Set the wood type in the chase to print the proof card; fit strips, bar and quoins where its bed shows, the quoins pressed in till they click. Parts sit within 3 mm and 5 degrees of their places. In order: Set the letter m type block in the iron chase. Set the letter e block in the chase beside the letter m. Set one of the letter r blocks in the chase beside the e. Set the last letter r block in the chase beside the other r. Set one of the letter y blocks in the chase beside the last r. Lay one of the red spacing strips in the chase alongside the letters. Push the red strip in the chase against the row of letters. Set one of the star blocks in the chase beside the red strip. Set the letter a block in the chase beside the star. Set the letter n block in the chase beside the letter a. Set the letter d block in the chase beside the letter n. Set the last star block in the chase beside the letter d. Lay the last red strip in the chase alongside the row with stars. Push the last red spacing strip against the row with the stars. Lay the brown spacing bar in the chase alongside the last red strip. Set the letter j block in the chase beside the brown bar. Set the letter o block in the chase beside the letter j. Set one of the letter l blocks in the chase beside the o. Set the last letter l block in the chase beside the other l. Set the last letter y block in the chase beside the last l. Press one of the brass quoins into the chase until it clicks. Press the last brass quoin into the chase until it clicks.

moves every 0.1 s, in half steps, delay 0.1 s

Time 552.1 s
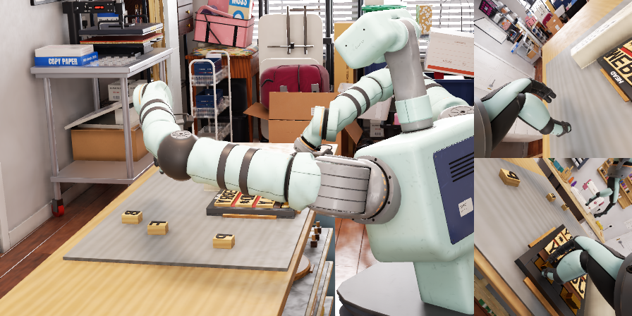C514 R527639691501600502400501508005t514527605i518546604m501544604e603577737 L454619702500600500513500401053t513494604i518428605m503428605e474589609

R503496499
hold
hold
hold
R503494499
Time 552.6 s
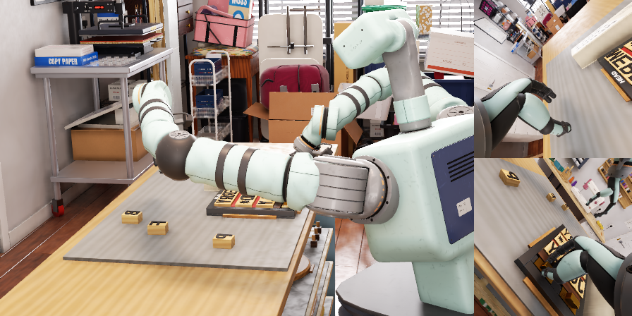C514 R527639691502600502400501508005t514528605i518546604m501545604e603576737 L454619702500600500513500401053t513494604i518428605m503428605e473588609

R503492499
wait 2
R503496499t503530486i498483492m503490495
Rt501511497i499494498m501497499
Rt500499500i499500500m499500500
Ri499501500m499501500
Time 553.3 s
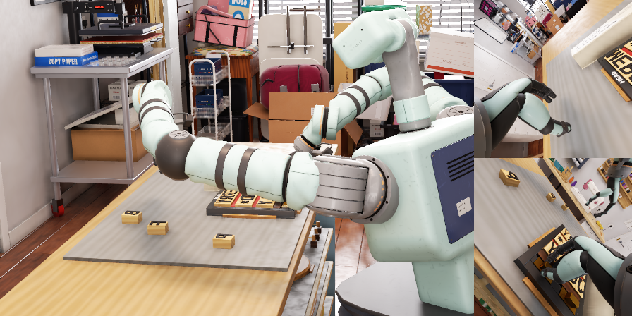C514 R527638691501600502400501508008t514526605i518547605m501546605e604576737 L454619702500600500513500401053t513494604i518428605m503428605e473588609

R503490499t500499499i500502499m500502499
R504478500t500498499i500502499m500502499
R516452498t500496500i500506500m500507500
R531424493t499491500i500512501m500513501e538450491
R547404490497500501500t499488500i500516501m500517501
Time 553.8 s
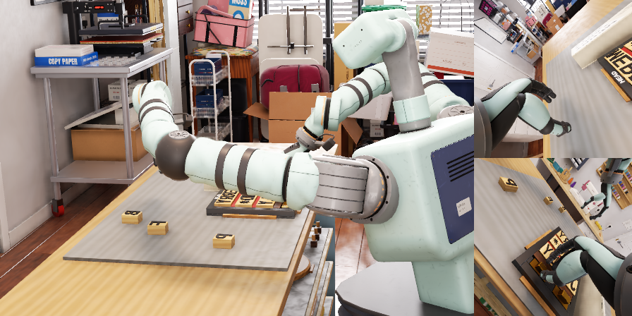C514 R530629690501600502400501508020t514521605i518555605m500553605e609569735 L454619702500600500513500401053t513494604i518428605m503428605e473588609

R558398488t499486500i500517500m501517500
R563418486i500510500m503511500
R561444487498500499500
R546470492t500498500m502502500
R530488495498500499500
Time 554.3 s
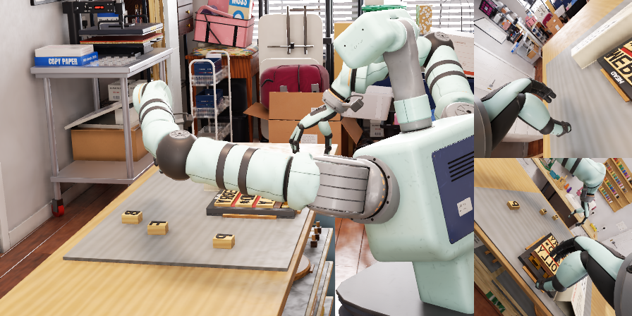C514 R545610688500600501400500508049t513508605i518570605m503570605e626560733 L454619702500600500513500401053t513494604i518428605m503428605e474588609

hold
hold
hold
hold
hold
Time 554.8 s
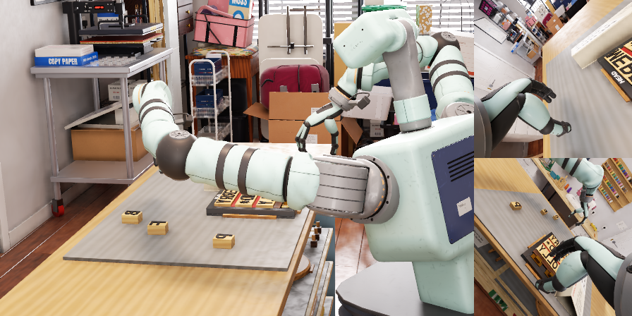C514 R546610688500600500400500508050t513508605i518570605m503570605e628561733 L454619702500600500513500401053t513494604i518428605m503428605e474588609

hold
hold
hold
hold
hold
